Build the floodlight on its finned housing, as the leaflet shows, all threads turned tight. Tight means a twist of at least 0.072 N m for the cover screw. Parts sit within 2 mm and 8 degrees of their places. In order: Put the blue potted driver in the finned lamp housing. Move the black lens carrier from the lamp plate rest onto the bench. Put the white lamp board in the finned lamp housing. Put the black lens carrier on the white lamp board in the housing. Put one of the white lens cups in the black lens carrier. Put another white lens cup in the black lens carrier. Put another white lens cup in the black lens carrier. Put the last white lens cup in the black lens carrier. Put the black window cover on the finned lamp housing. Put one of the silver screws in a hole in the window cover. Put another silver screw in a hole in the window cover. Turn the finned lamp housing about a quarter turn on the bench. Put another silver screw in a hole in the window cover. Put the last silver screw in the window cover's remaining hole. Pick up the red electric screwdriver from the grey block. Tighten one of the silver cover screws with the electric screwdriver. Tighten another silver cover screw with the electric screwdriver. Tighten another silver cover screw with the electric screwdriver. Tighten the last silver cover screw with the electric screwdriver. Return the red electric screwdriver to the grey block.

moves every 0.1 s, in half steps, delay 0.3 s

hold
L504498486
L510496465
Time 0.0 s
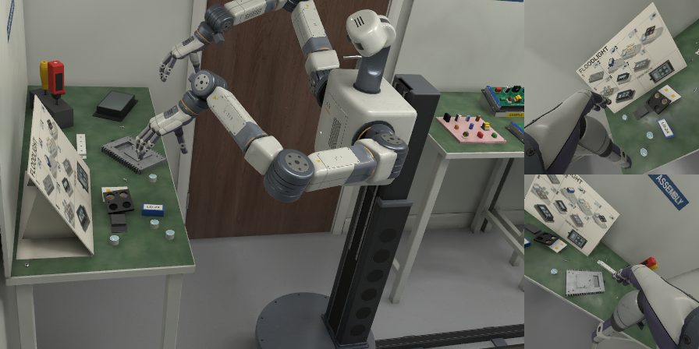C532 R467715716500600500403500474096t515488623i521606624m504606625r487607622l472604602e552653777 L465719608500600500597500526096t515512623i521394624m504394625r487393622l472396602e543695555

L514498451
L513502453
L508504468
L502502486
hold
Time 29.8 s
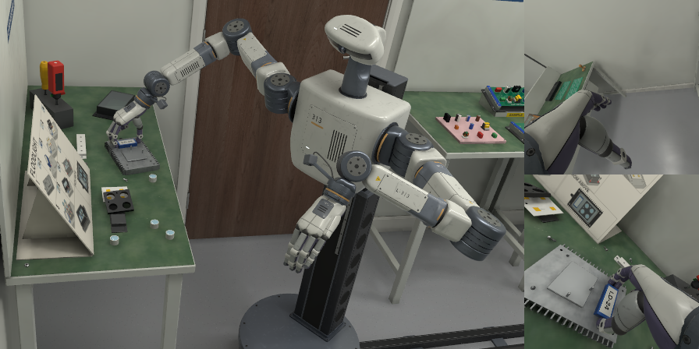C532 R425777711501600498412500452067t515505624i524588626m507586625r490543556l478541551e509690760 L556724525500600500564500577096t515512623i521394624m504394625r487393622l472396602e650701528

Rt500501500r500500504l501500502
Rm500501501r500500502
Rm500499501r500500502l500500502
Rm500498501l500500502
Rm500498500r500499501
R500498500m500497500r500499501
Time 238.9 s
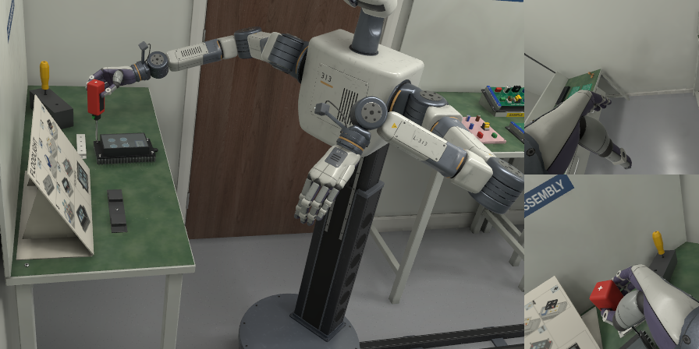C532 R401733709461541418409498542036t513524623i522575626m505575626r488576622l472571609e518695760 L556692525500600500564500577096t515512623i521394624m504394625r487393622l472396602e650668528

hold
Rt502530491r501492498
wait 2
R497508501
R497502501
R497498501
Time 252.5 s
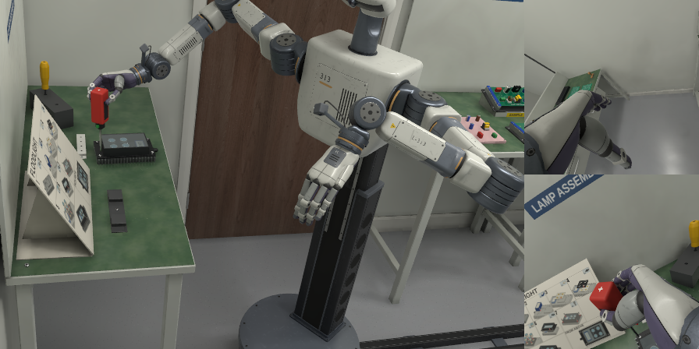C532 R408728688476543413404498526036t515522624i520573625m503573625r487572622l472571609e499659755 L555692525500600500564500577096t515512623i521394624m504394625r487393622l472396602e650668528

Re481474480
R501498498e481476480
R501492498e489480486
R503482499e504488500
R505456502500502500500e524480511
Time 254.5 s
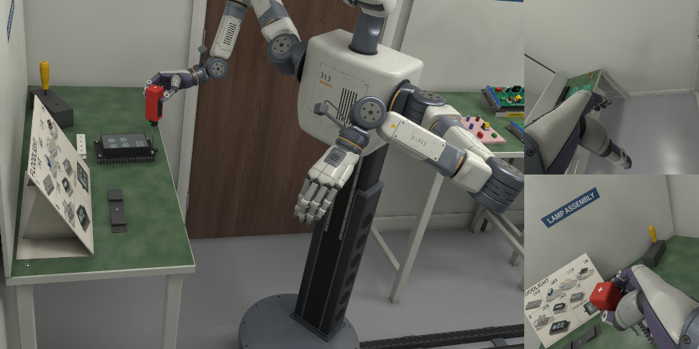C532 R449724694461543418410498543036t514522624i521573625m504573625r488572622l472571609e512636754 L556692525500600500564500577096t515512623i521394624m504394625r487393622l472396602e650668528

hold
R498500510
R493502530
R490506542503500499500
R491510540
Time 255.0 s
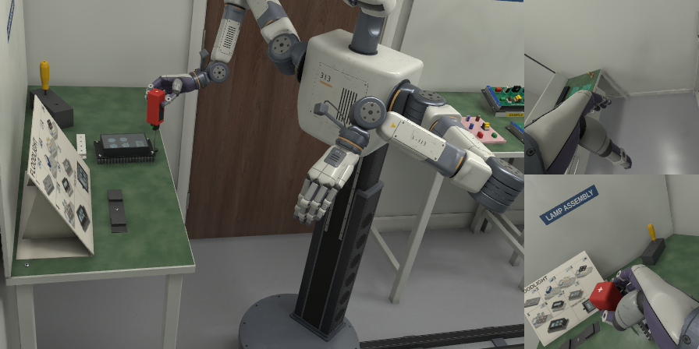C532 R450726694461543418409498542036t514522624i521573625m504573625r488572622l472571609e511637754 L556692525500600500564500577096t515512623i521394624m504394625r487393622l472396602e650668528

R495514526
R499512513
R499510502
R500508500
R501508498
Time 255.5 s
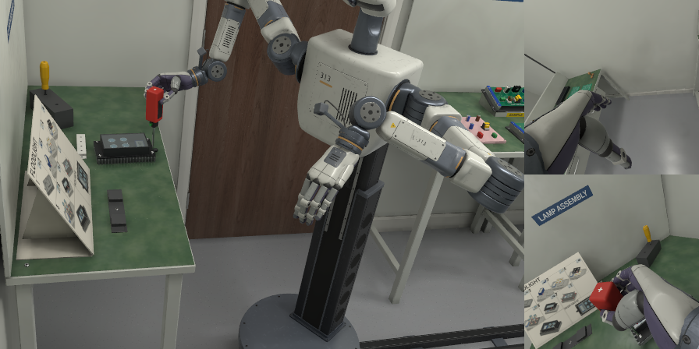C532 R448728701461544419409498542036t514522624i521573625m504573625r488572622l472571609e511637754 L556692525500600500564500577096t515512623i521394624m504394625r487393622l472396602e650668528

R502506501
R502508501
R502508501
R503510499
R501514498
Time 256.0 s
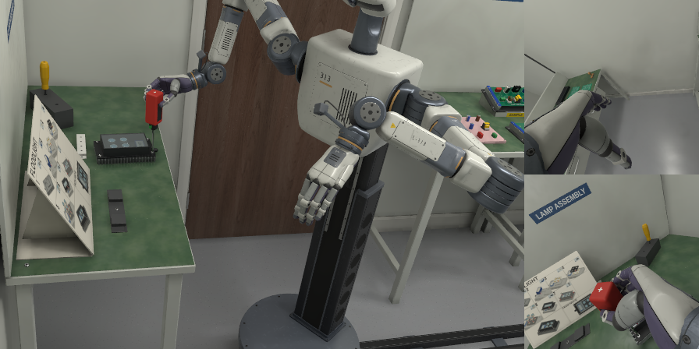C532 R448731702461544419409498542036t514522624i521573625m504573625r488572622l472571609e509639754 L556692525500600500564500577096t515512623i521394624m504394625r487393622l472396602e650668528

R500516500
hold
hold
R500514500
hold
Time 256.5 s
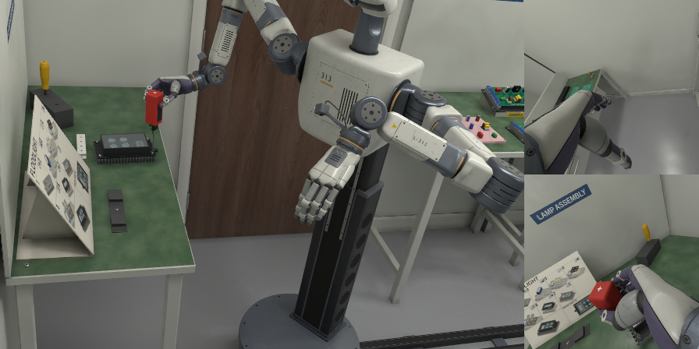C532 R448732702460543419410497543036t516522624i522573625m504573625r488572622l472571609e508640754 L556692525500600500564500577096t515512623i521394624m504394625r487393622l472396602e650668528

hold
hold
R500514500t499533489m501491498
hold
hold
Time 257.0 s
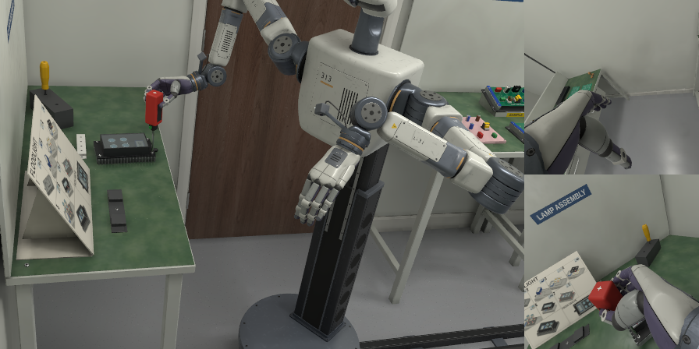C532 R448732702460543419410497543036t517522624i522573625m504573625r488572622l472571609e508640754 L556692525500600500564500577096t515512623i521394624m504394625r487393622l472396602e650668528

hold
hold
R500514500
Rt498532489
hold
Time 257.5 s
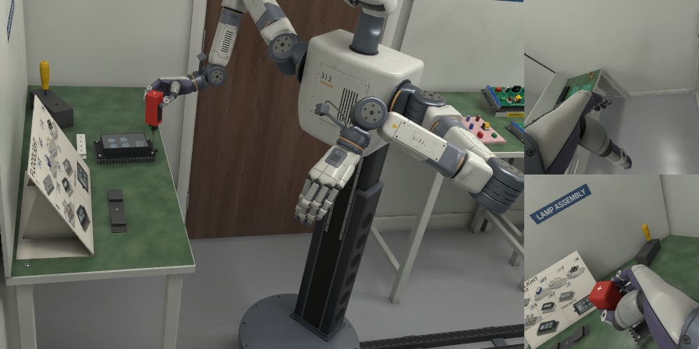C532 R448732702460543419410497543036t517522624i522573625m505573625r488572622l472571609e508641754 L556692525500600500564500577096t515512623i521394624m504394625r487393622l472396602e650668528

hold
hold
hold
hold
hold
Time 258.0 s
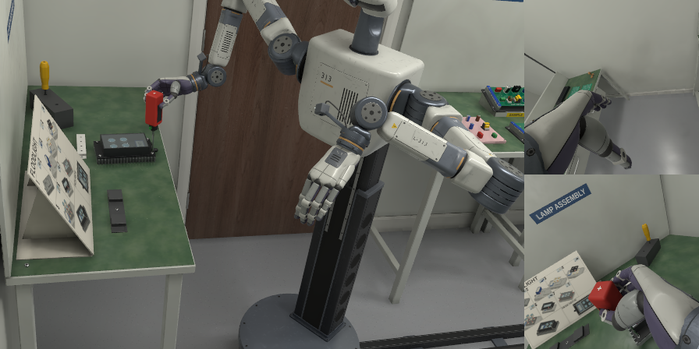C532 R448732702460543419410497543036t516522624i522573625m505573625r488572622l472571609e508641754 L556692525500600500564500577096t515512623i521394624m504394625r487393622l472396602e650668528

hold
R501512498
hold
R500512500
hold
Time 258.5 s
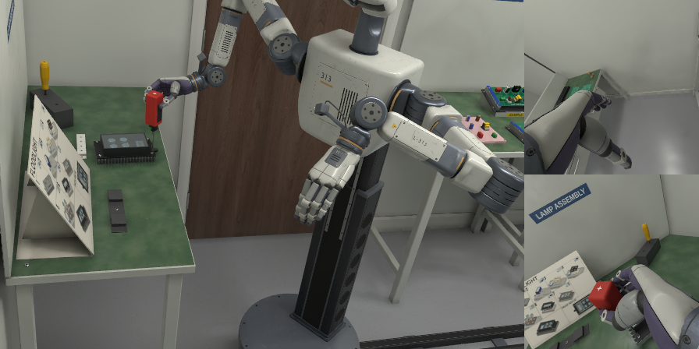C532 R448732702461543419410497543036t516522624i522573625m505573625r488572622l472571609e508641754 L556692525500600500564500577096t515512623i521394624m504394625r487393622l472396602e650668528

hold
R500512500
hold
R500512500
hold
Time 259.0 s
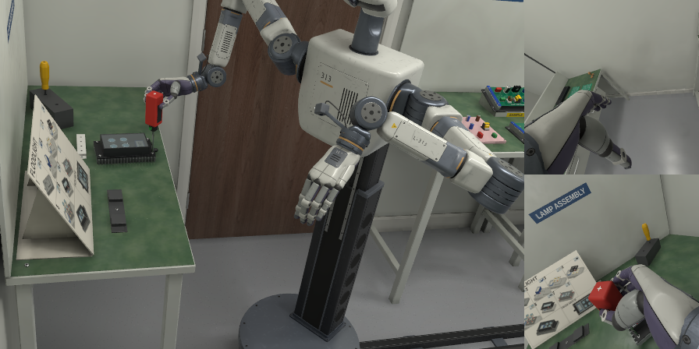C532 R448733702461543419410497543036t516522624i522573625m505573625r488572622l472571609e507641754 L556692525500600500564500577096t515512623i521394624m504394625r487393622l472396602e650668528

hold
hold
hold
hold
Ri498479494m499488496r501492498
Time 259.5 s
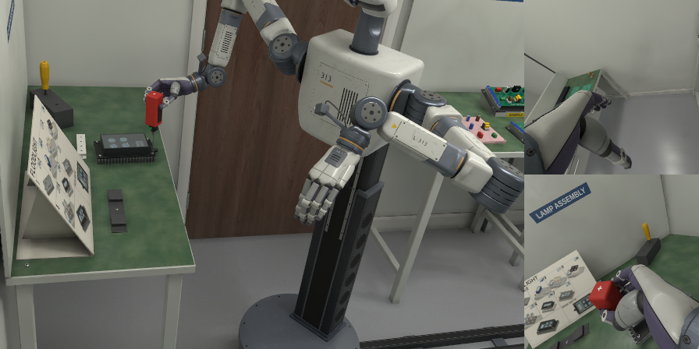C532 R448733702461543418409497542036t515522624i522573625m505574626r488573622l472571609e507641754 L556692525500600500564500577096t515512623i521394624m504394625r487393622l472396602e650668528

R498512499501504498500
hold
hold
R498508499
R500502500
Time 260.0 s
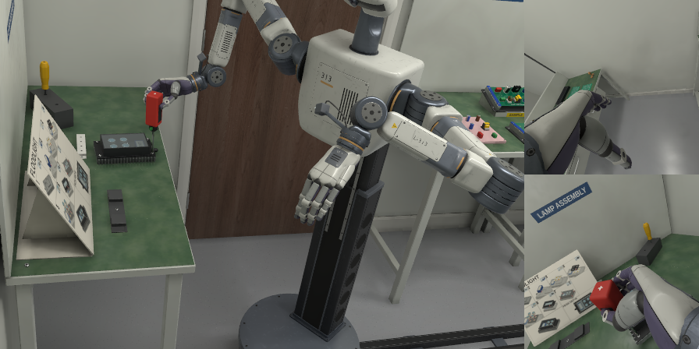C532 R448733702462543418409497541036t514523623i521574626m505575626r489575622l472571609e507641754 L556692525500600500564500577096t515512623i521394624m504394625r487393622l472396602e650668528

R500500500
R499498502t502531490
hold
R499500502500502500500
R497500501500494500500t504531490
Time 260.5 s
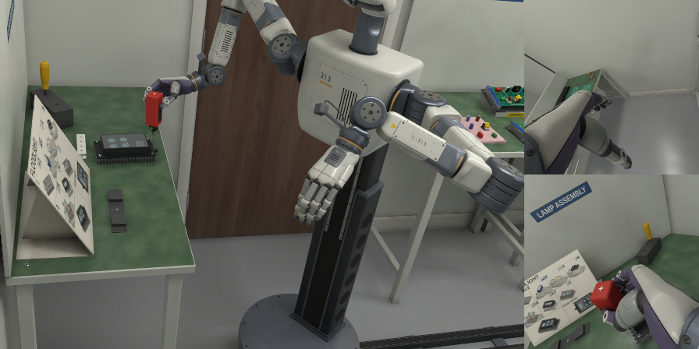C532 R448732701462543418409498541036t513523623i521574626m504574626r489575622l472571609e508640754 L556692525500600500564500577096t515512623i521394624m504394625r487393622l472396602e650668528

R497500503502486501500
R497500503502480501500
R497500501500478500500
R500498500500486500500t503533489r500494498
R500496500
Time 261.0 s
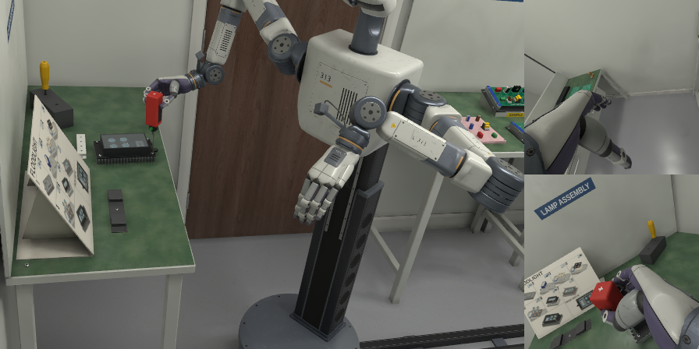C532 R448732702470544415405498533036t514522624i521573625m504573625r488573622l472571609e508639754 L556692525500600500564500577096t515512623i521394624m504394625r487393622l472396602e650668528

R502490501
R502486501
R502482501e515490500
R500482500e518490504
R500486500
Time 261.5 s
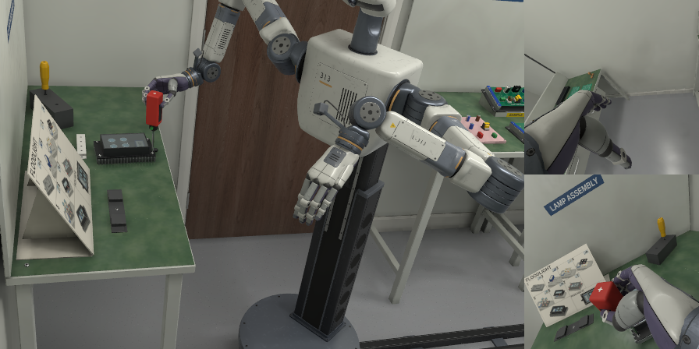C532 R448731702475544413404498527036t514522624i520573625m504573625r488573621l472571609e507639753 L555692525500600500564500577096t515512623i521394624m504394625r487393622l472396602e650668528

hold
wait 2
R500498500
hold
R500492500
R502486505
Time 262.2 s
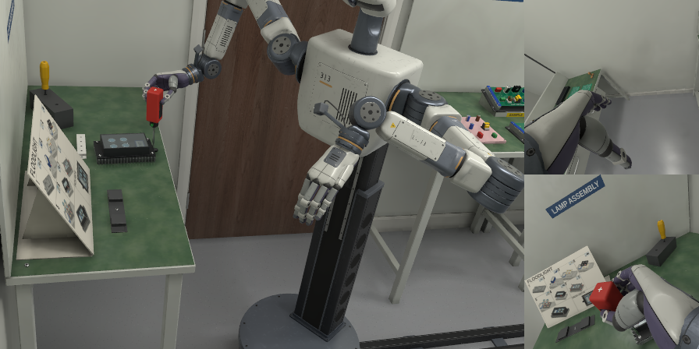C532 R448729702475544414404498527036t514522624i520573625m504573625r488573621l472571609e510637754 L555692525500600500564500577096t515512623i521394624m504394625r487393622l472396602e650668528

R508480526500506500500t504533490i500481495r500495499
R514478551500512500500
R520484575500518500500
R522492587499520502500
R520504577499518502500t503531490m501490497
R514512555500512500500i499482495
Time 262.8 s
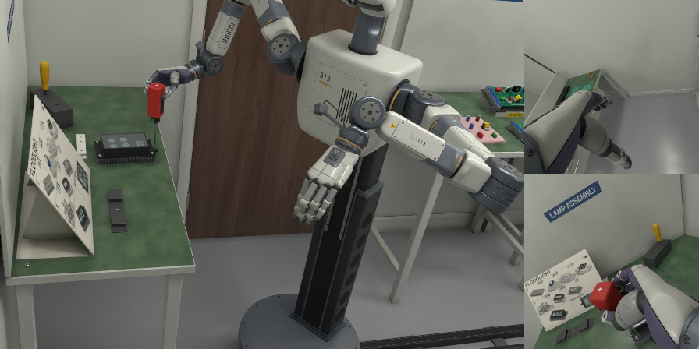C532 R450725708471544415405498532036t515522624i521573625m504573625r487573621l472571609e515632754 L555692525500600500564500577096t515512623i521394624m504394625r487393622l472396602e650668528

R506510529500508500500t503530490m500491497
Rr501496499
R500498500500500500500
hold
hold
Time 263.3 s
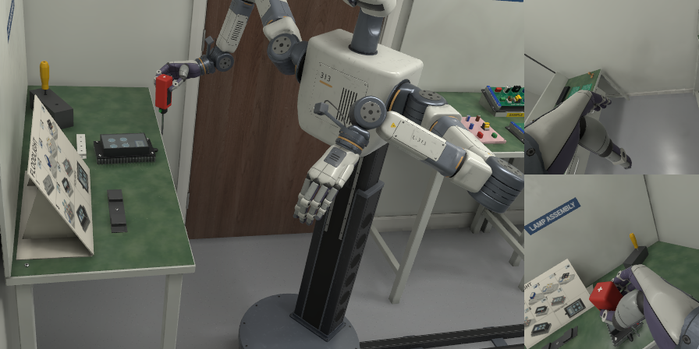C532 R453726723461544419410498543036t515522624i520573625m504573625r487572621l472571609e518632755 L556692525500600500564500577096t515512623i521394624m504394625r487393622l472396602e650668528

R471502500499500502500
R445506499498500504500
R437510498
R451514497
R474512499
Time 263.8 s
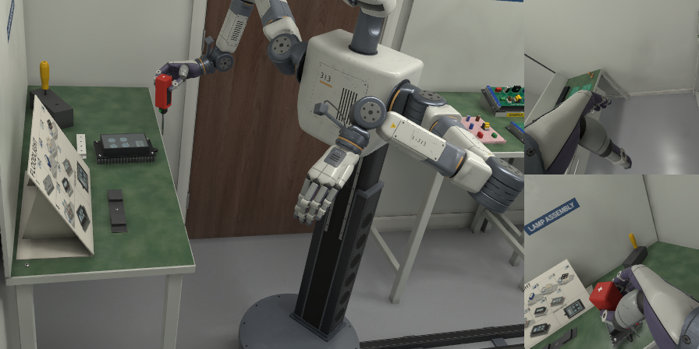C532 R451726723461543419410498543036t515522624i520573625m504573625r488572621l472571609e517633755 L556692525500600500564500577096t515512623i521394624m504394625r487393622l472396602e650668528

R494510499
R502508501
R503508499
R500508500
R500508500t502531490
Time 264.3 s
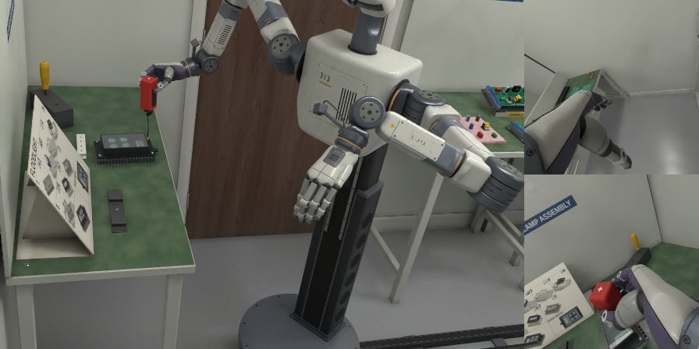C532 R441730723460542419410497542036t515522624i520573625m504573625r488572621l472571609e511638755 L555692525500600500564500577096t515512623i521394624m504394625r487393622l472396602e650668528

R500506500
R502508501
R502512501
R500516500
R500516500
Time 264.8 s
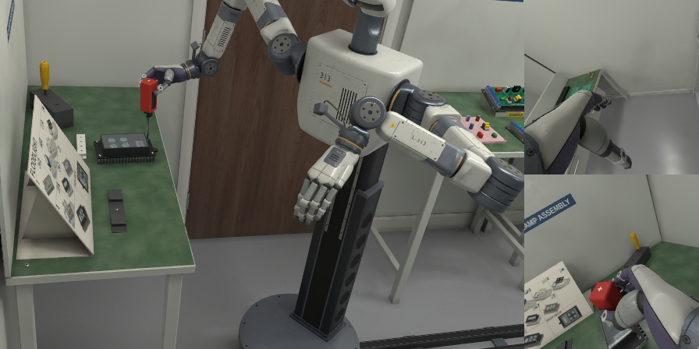C532 R441732722460542418410497543036t515522624i520573625m504573625r488572621l472571609e510639755 L555692525500600500564500577096t515512623i521394624m504394625r487393622l472396602e650668528

Rt499532489r500497500
hold
Rt498533489i500481495m500491497
hold
hold
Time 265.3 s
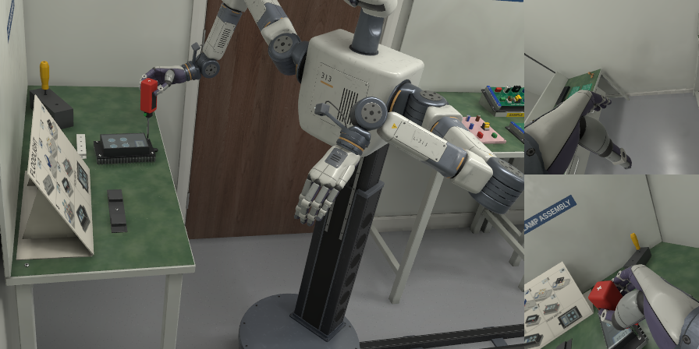C532 R441732723459541419410496543036t517522624i520573625m504572625r488572621l472571609e510641755 L556692525500600500564500577096t515512623i521394624m504394625r487393622l472396602e650668528

hold
hold
R500514500
hold
hold
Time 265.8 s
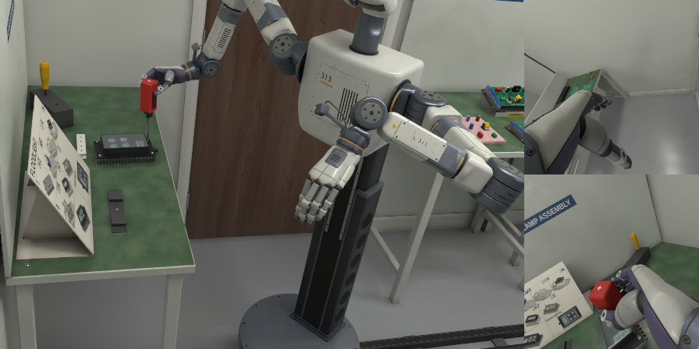C532 R441732723460542419410496543036t517522624i521573625m504573625r488572621l472571609e510641755 L556692525500600500564500577096t515512623i521394624m504394625r487393622l472396602e650668528

hold
Rt497533488i499480494r500496499
hold
hold
Rm501490497
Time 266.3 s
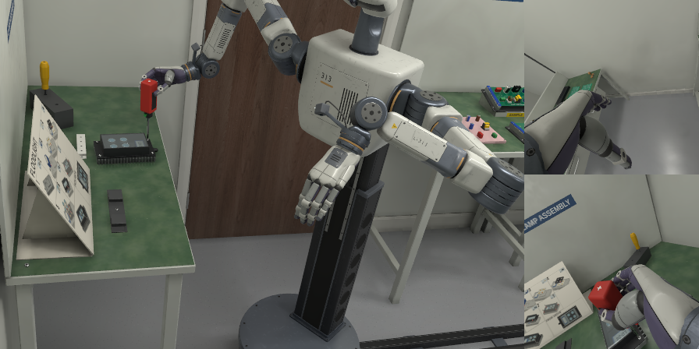C532 R441732723460542419410496543036t517522624i521573625m504573625r488572621l472571609e510641755 L556692525500600500564500577096t515512623i521394624m504394625r487393622l472396602e650668528

Rt497534488
hold
R501512498
hold
R500512500
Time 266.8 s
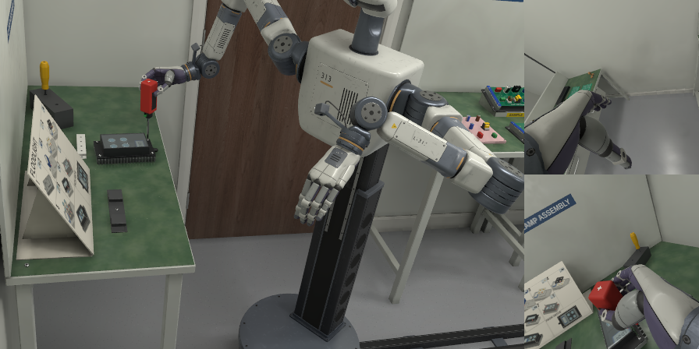C532 R441733723460542418410496543036t517522624i521573625m505573625r488572621l472571609e509641755 L556692525500600500564500577096t515512623i521394624m504394625r487393622l472396602e650668528

hold
R500512500
hold
hold
R500512500
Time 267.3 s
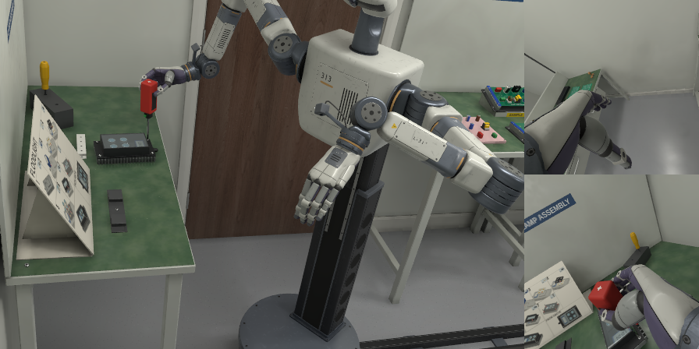C532 R441733723460542418410496543036t516522624i521573625m505573625r488572621l472571609e509641755 L556692525500600500564500577096t515512623i521394624m504394625r487393622l472396602e650668528

Rt496534488
R500512500
hold
hold
hold
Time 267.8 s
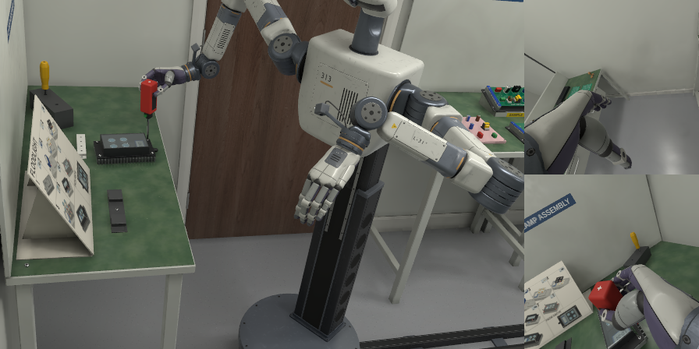C532 R441733723460542418410496542036t516522624i521573625m505573625r488573621l472571609e509641755 L556692525500600500564500577096t515512623i521394624m504394625r487393622l472396602e650668528

hold
hold
R498514499t498531489i499478494m499488496
hold
hold
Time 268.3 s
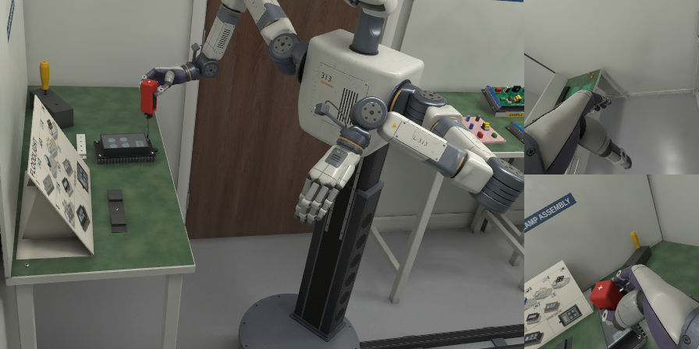C532 R441733723461541418409497542036t515523624i521574625m505574625r488575622l472571609e509641755 L556692525500600500564500577096t515512623i521394624m504394625r487393622l472396602e650668528

R498510499
R498504499
R498502499
R497500501
Rt500531490m500487496
hold
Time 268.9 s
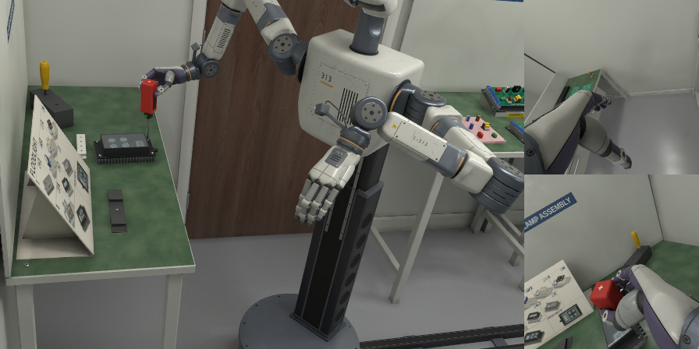C532 R441733722461542418409497541036t514524623i521574625m504575625r488575622l472571609e509641755 L556692525500600500564500577096t515512623i521394624m504394625r487393622l472396602e650668528

R497500501502494501500
R497502501502484501500
R497502503499478502500
R497502501499478502500t502532489
R497500501
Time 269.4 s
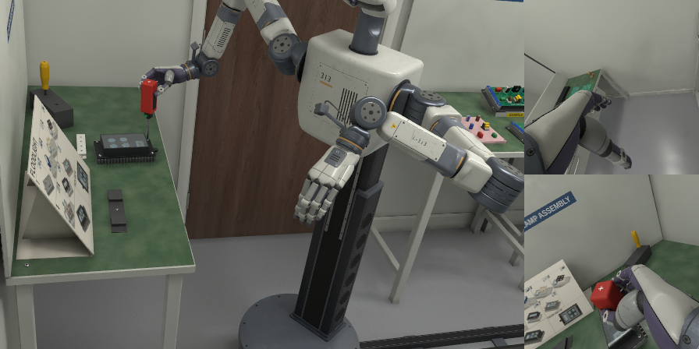C532 R441732722465543417408498538036t513523624i521574625m504574625r488574622l472571609e509640755 L556692525500600500564500577096t515512623i521394624m504394625r487393622l472396602e650668528

R498496499
R500492500
R500486500
R500482500
R500480500
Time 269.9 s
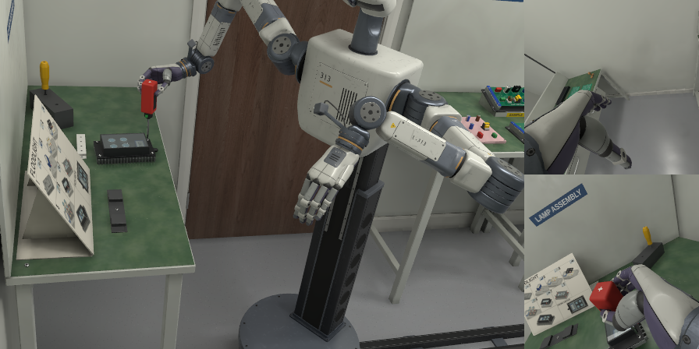C532 R441732722475542413404498527036t514522624i521573625m504573625r488573621l472571609e506641754 L556692525500600500564500577096t515512623i521394624m504394625r487393622l472396602e650668528

Rt503534489i499481495m501490497
R502494501500498500500
hold
Rt503533489i500482495
hold
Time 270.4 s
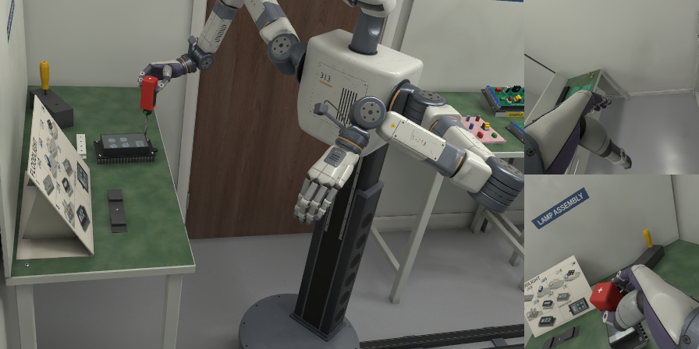C532 R441729722474542413404497527036t513522624i521572625m504573625r488573621l472571609e508638753 L556692525500600500564500577096t515512623i521394624m504394625r487393622l472396602e650668528

Rt504532490
hold
R500492500
R498484499500502500500
R493460501500506500500
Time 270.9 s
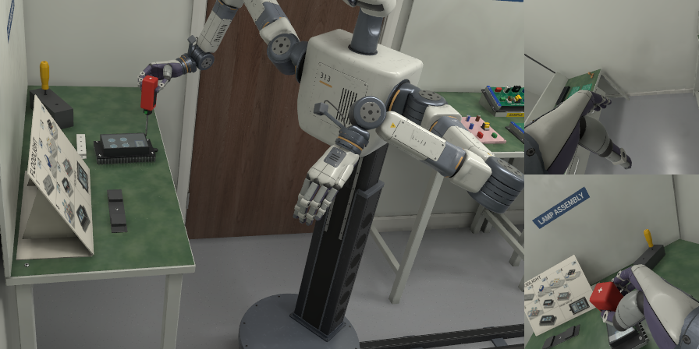C532 R441729723475542413404497526036t513521624i520572625m504573625r488573621l472571609e508638753 L556692525500600500564500577096t515512623i521394624m504394625r487393622l472396602e650668528

R482438505500512500500
R459426512500516500500
R434428518500518500500
R412442524498520499500
R402458528499520497500
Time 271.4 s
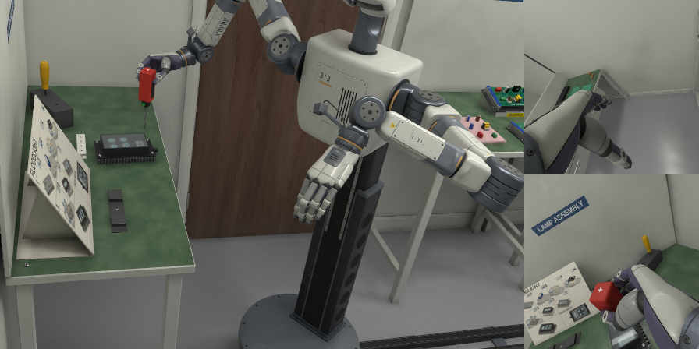C532 R438720723470542414405497531036t513521624i520572625m504573625r488573621l472571609e511633753 L555692525500600500564500577096t515512623i521394624m504394625r487393622l472396602e650668528

R397472528499520497500
R394478529500522500500t505532490m500491497
R394486529500522500500
R394492529500522500500
R394498529498522499500
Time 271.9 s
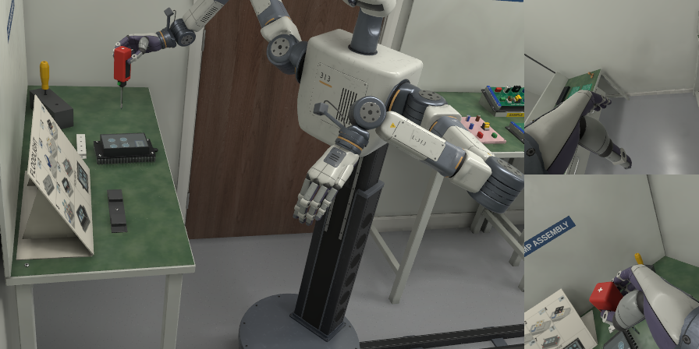C532 R412708730456542421412499548036t513521624i520572625m504573625r488573621l472571609e509630750 L555692525500600500564500577096t515512623i521394624m504394625r487393622l472396602e650668528

R394504529498520499500
R392510530498522499500
R395514527500522500500
R395520527500522500500
R402524526500520500500
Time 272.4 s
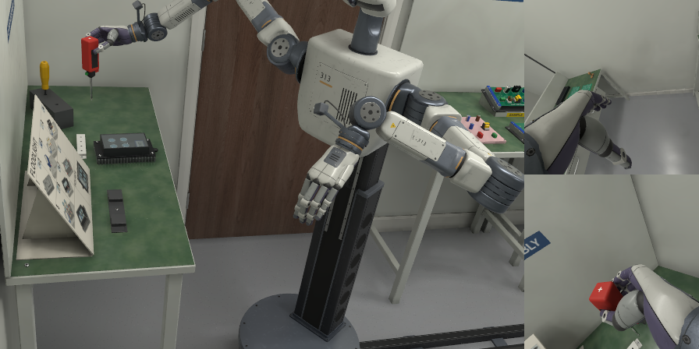C532 R388708737444542428421500561036t515521624i520572625m504573625r488572621l472571609e499639748 L556692525500600500564500577096t515512623i521394624m504394625r487393622l472396602e650668528

R424532522501518498500
R449532516500514500500
R474522508500508500500
hold
R501496503
